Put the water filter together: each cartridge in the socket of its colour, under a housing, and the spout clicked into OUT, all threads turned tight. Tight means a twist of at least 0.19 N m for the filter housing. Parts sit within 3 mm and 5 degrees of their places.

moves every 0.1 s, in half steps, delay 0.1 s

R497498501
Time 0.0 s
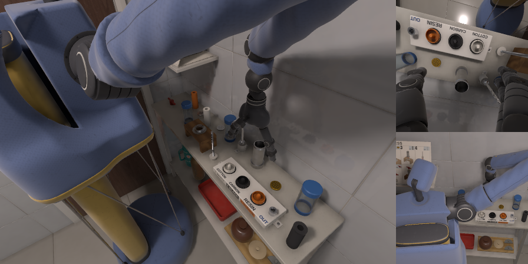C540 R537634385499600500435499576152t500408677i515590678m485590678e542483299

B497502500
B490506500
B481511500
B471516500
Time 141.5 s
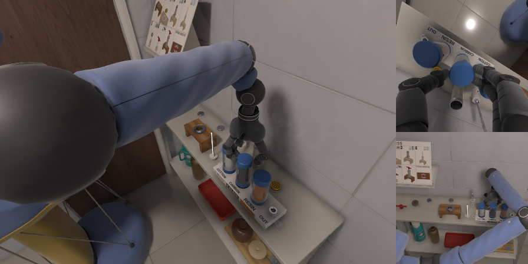C540 R528635368500600500420500560049t500462676i515533678m485534678e461525284

R500496500501596498500
R500498500501596498500
R500498500498592499500
R502496501498590499500e506504506
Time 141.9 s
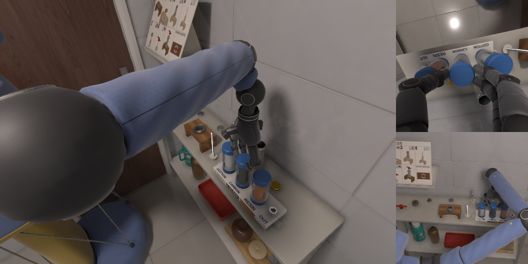C540 R528635368500600500480499598049t500462676i515533678m485534678e463529282

R500496500500588500500e499492506
R501498498500586500500
R501498498500586500500
R501496498501588498500
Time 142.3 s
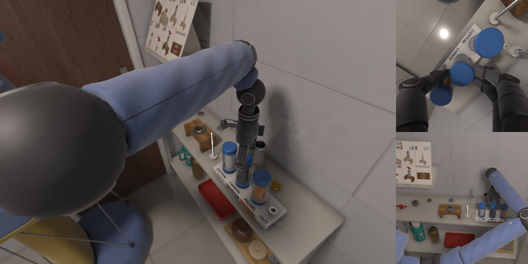C540 R528635368499600500545500589049t500461676i515532678m485534678e463528283

R499498497499590497500e503506499
R499498497498588499500e498486508
R499496497500586500500
R499496497500582500500e501498503
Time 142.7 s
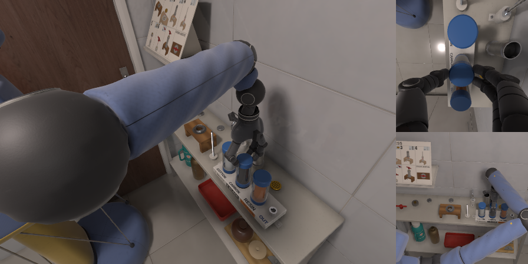C540 R528635368500600500591500543049t500461676i515532678m485533678e463529283

R499498497500576500500e492472514
R496496498498562499500e486454522
R496496498498532499500e491470516
R496496498500510500500
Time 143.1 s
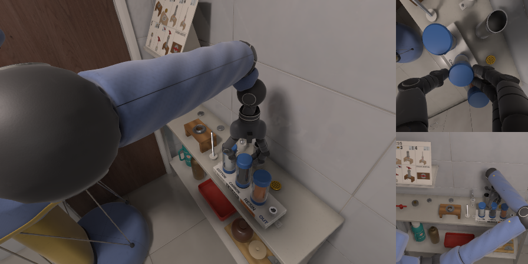C540 R529635368499600500600501493049t500460676i515531678m485533678e461523285

hold
hold
Rt500508499i500494499m500493499
R496494498t500502500i500498500m500498500
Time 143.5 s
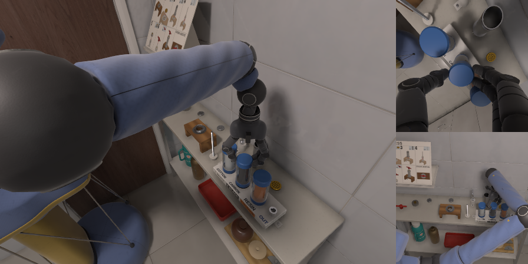C540 R528635368499600500599501483049t500460676i515532678m485533678e461522285

Rt500499500i500501500m500501500
R496494498498496499500t500498500i500502500m500502500
R496484498498488499500t500497500i500504500m500503500
R496476498500474500500t500495500i500507500m500507500
R497480501500444500500t500495500i500510500m500508500
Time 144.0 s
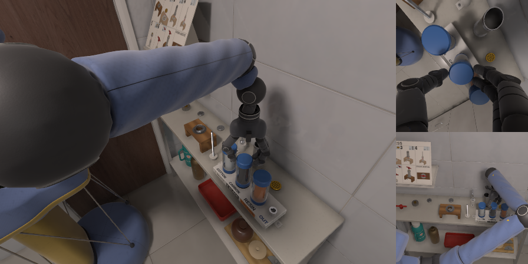C540 R528634368500600500599500487054t500458677i515534679m485535678e460521286

R497492501500418500500t500498500i500507500
R497496501500406500500t500501500
R497496501500404500500
R497496501500404500500
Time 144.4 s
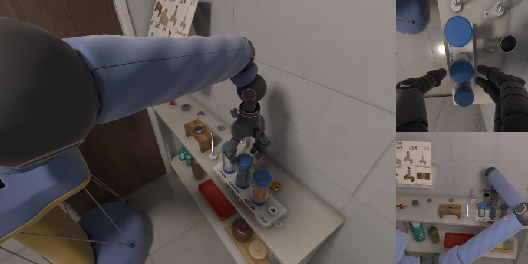C540 R528632367500600500588501548065t500455677i515543679m485542678e458516288

R496496500500402500500e490474518
R497496501500400500500
R497496501500400500500
R497496501500402500500
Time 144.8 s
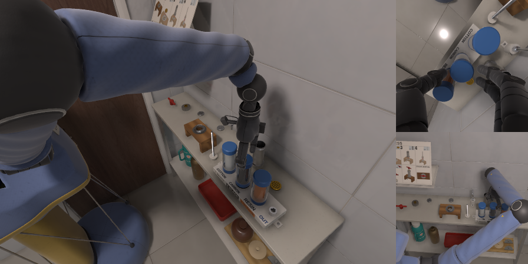C540 R528632368499600500531501595065t500455677i515543679m485543678e455510292

R498496499501402498500
R498496499501400498500
R496496500500400500500
R497496501498400499500e491468534
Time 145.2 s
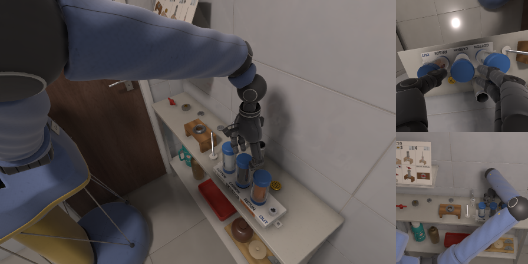C540 R529632368500600500467500594065t500455677i515543679m485543678e453504296

R497496501500400500500
R497494501500400500500
R498496499501402498500
R496496498501402498500
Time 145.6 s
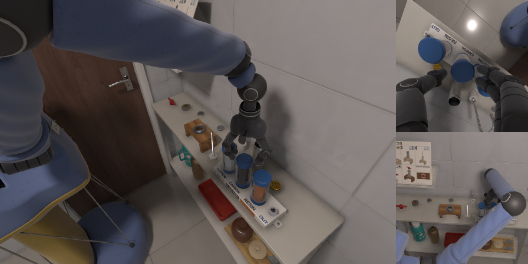C540 R528632368499600500407500537065t500455677i515543679m485543678e450497303

R496496500500400500500e491472538
R497496501498400499500
R496496503500400500500
R497496501500398500500
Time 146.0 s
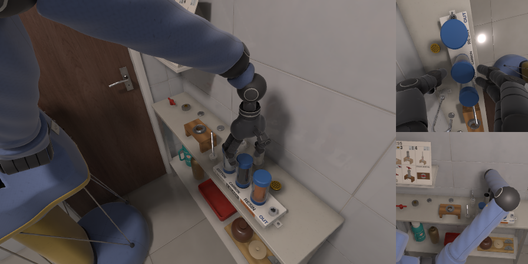C540 R528632368500600500407500464065t500455677i515543679m485543678e447490311

R498496499501398498500
R496496500501400498500
R496496500500402500500
R498496499500404500500e499492531
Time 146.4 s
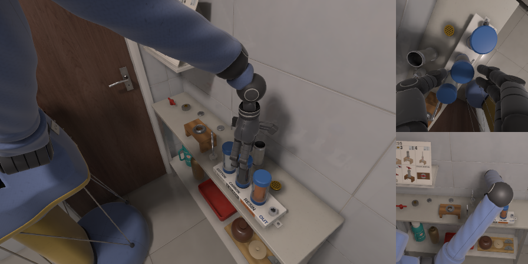C540 R528632368500600500458500409065t500455677i515543679m485543678e443484319

R497496501500406500500e505502512
R498496499500406500500e507506499
R498496499500406500500e510506499
R497496501500404500500e510506499
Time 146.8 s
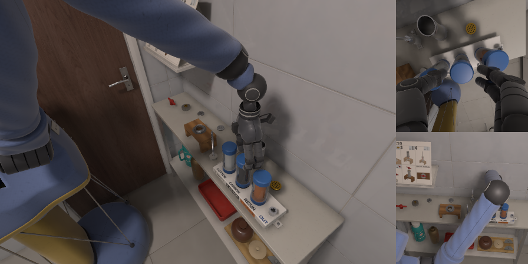C540 R528632367499600500528500404065t500455677i515543679m485543678e442482323

R496496503500404500500e507506499
R497498501500406500500e507508499
R497506501500424500500e515514490
R497514501501450498500e525524479
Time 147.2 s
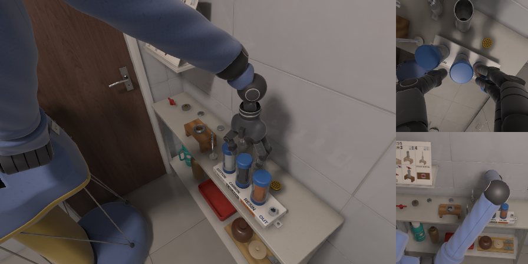C540 R528632368499600500579501439065t500455677i515543679m485543678e442482323

R496514498500474500500e522524480
R496506498
hold
hold
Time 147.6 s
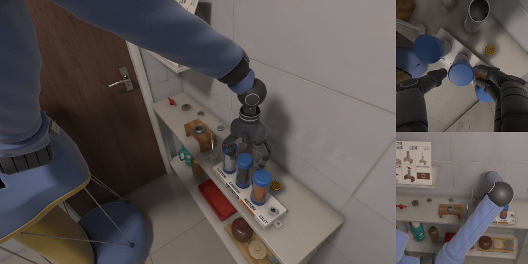C540 R528635367499600500592501460065t500455677i515543679m485543678e445485319

hold
hold
Rt500505500i500494500m500495500e512512491
R497498501e513516484
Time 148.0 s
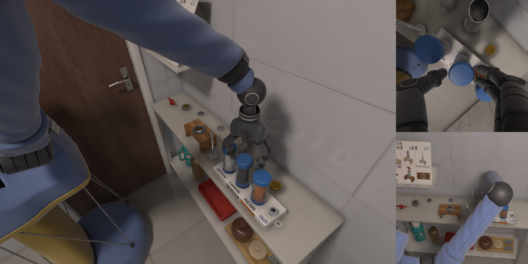C540 R528635368499600500592501460065t500455677i515543679m485543678e445485319

Rt500505500m500495500e513514489
Rt500501500i500494500m500494500
Ri500494500m500494500
Ri500494500m500494500
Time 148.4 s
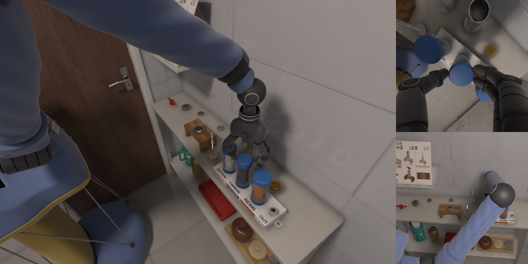C540 R528635368499600500592501460055t500459677i515536679m485536678e446486317

R498498499i500494500m500494500
R498498499499504497500t500503499i500497499m500498499
R497498501501520498500t500508498i500495498m500496498e518530467
R496498500500540500500t500514497i500493497m500493497e530552437
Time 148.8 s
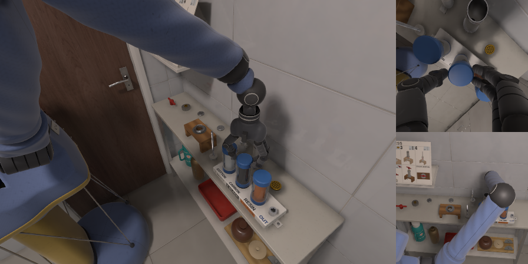C540 R529635367500600500591500459052t500458677i515532679m485533679e446486317

R496498498500568500500i500491498m500491498
R497498501500592500500i500491498e526544460
R496496503500600500500t500513498
R497496501500602500500
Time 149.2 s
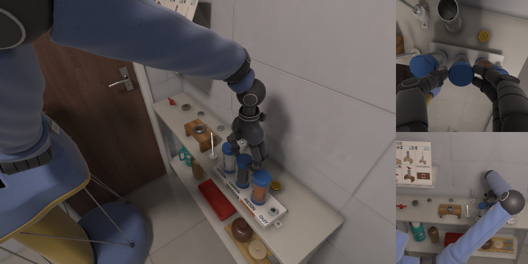C540 R528635368500600500554500416050t500460676i515532678m485533678e450495305

R497498501500602500500
R497498501500602500500
R499498502500600500500
R499498502500598500500
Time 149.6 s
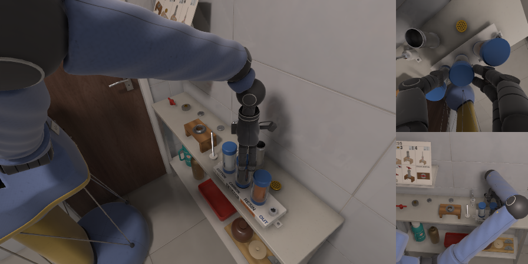C540 R528635367500600500490500401049t500461676i515532678m485533678e453503298

R499498502500596500500
R499498502500596500500
R499498502500596500500
R500498500500592500500e510520490
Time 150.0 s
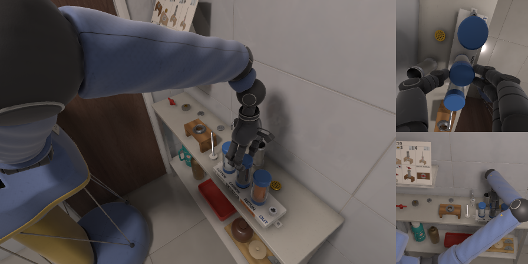C540 R528635368499600500420499440049t500462676i515533678m485534678e456509293

R499498502501586498500
R499498502499588497500
R500498500500594500500
R500498500500596500500
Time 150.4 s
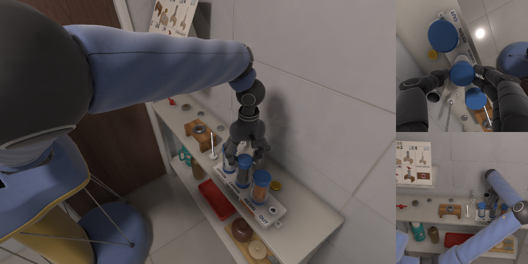C540 R528635368500600500400500504049t500462676i515533678m485534678e457513290

R499498502500596500500t500510497i500488497m500489497
R499498502501598498500
R500498500501598498500
R500498500498596499500
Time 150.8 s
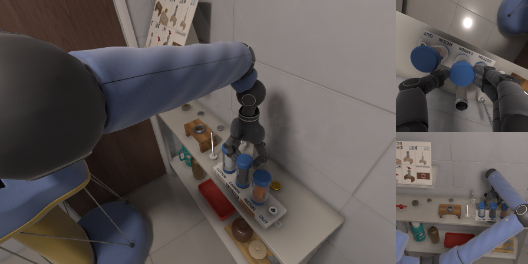C540 R528635368500600500429499570049t500462676i515534678m485534678e459519287

R500498500498596499500
R499498502500596500500
R500496500500598500500
R500498500498598499500
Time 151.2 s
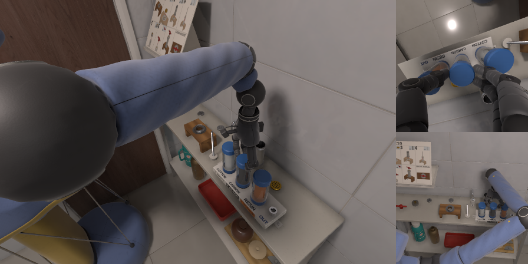C540 R528636368499600500493500600049t500462676i515533678m485534678e461524284

R500498500498596499500
R500496500500596500500
R499498497501596498500
R499498497498598499500
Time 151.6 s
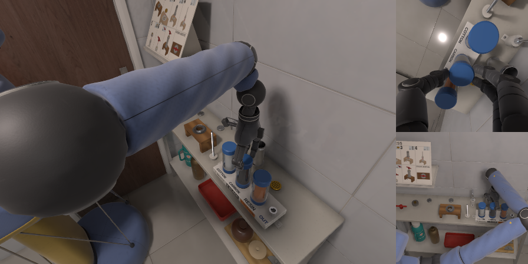C540 R528636368499600500554500584049t500461676i515533678m485533677e463528283

R498496499500596500500
R498496499500592500500e500496504
R498496499500588500500e498486508
R498496499498580499500e492470514
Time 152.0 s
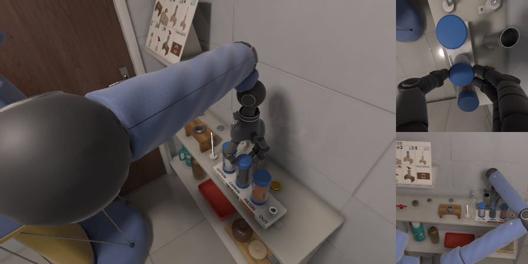C540 R528636368499600500598501520049t500461676i515532678m485533677e463530282

R498496499500566500500e486454522
R496496498500538500500t500512498i500491498m500492499e489464517
hold
hold
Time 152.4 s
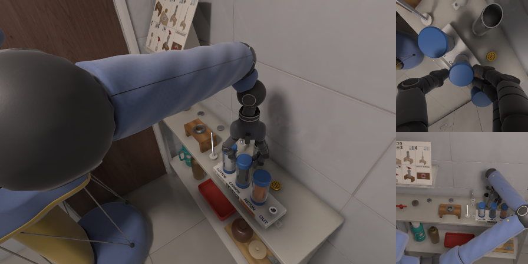C540 R528636368499600500598501480049t500461676i515532678m485533678e461522286

hold
Rt500506499i500495499m500496499
Rt500501500i500500501m500501500
R496494498t500499500i500502500m500502500
Rt500497500i500503500m500503500
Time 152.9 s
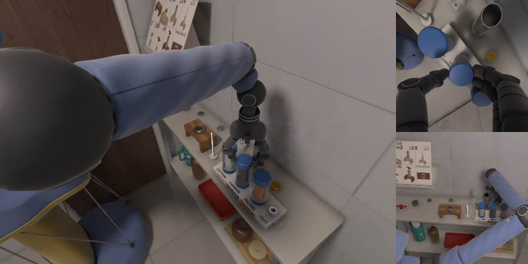C540 R528636368499600500598501480051t500460676i515533679m485534678e460522286

R497484501500488500500t500496500i500504499m500504500
R497476501500472500500t500495500i500509500m500507500
R496480503498444499500t500497500i500508500
R496492503498418499500t500500501i500505500m500505500
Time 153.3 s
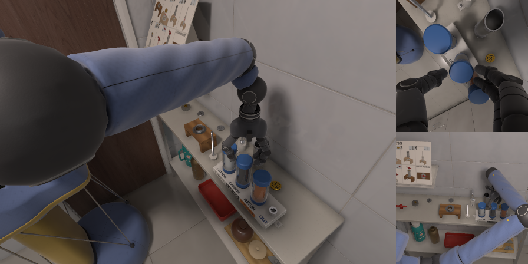C540 R528633367499600500600501495061t500455676i515539678m485539678e459520286

R497496501500404500500t500501500
R498496499500402500500
R498496499500402500500
R496496500500402500500
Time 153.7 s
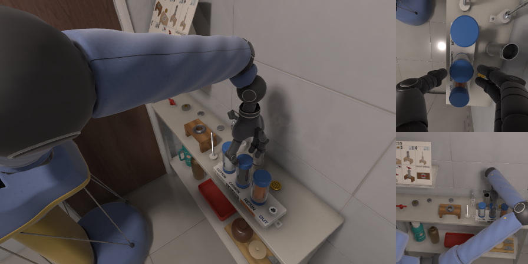C540 R529633367500600500579501562064t500456677i515542678m485542678e458515289

R496496500500402500500
R497496501500402500500e490474522
R497496501500404500500
R497496501500404500500
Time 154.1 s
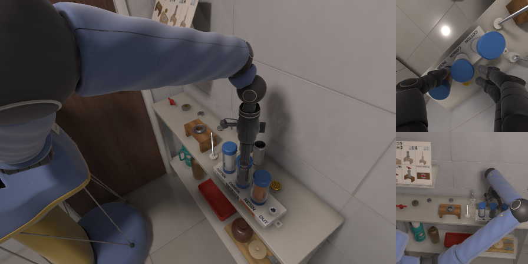C540 R528633368499600500516500599064t500456676i515542678m485542678e455508293

R498496499500402500500
R498496499500402500500
R497496501501402498500e490472527
R497496501501402498500
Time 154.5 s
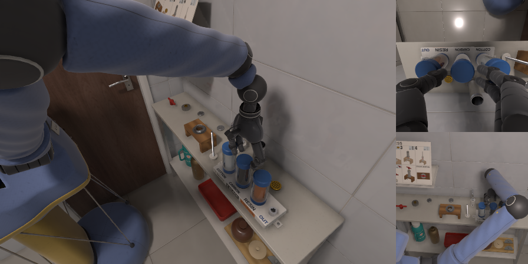C540 R528633368499600500446500584064t500456676i515542678m485542678e452502298

R497494501500402500500
R497496501500400500500
R497498501500398500500
R497496501501398498500
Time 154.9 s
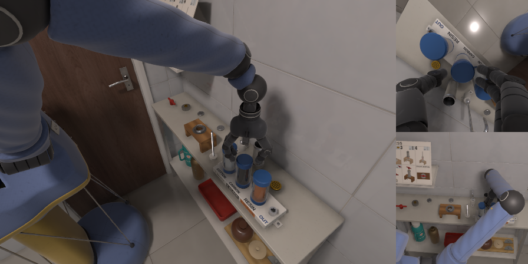C540 R528633368499600500403499524064t500456676i515542678m485542678e449495305

R497496501501398498500e488472539
R496496500500398500500
R496496500498398499500
R497496501501398498500
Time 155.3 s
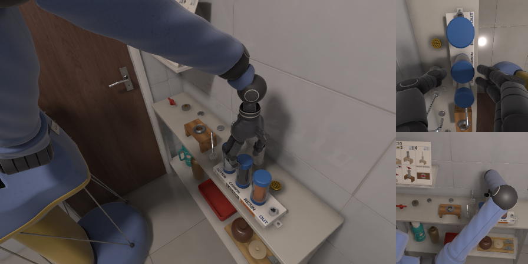C540 R528633368499600500409499458064t500456676i515542678m485542678e446488314

R498496499500400500500
R498496499500404500500
R497496501500406500500e501494519
R496496500500406500500e506504501
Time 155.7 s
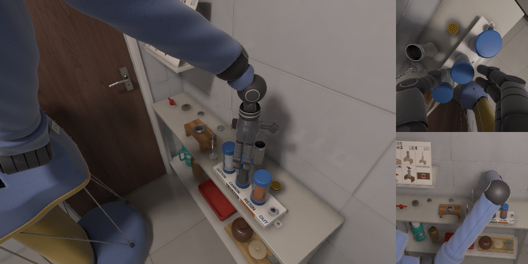C540 R528633368499600500471499404064t500456676i515542678m485542678e443482323

R497496501500406500500e508506498
R497496501500408500500e507506499
R497496501500408500500e507506499
R497496501500406500500e508506498
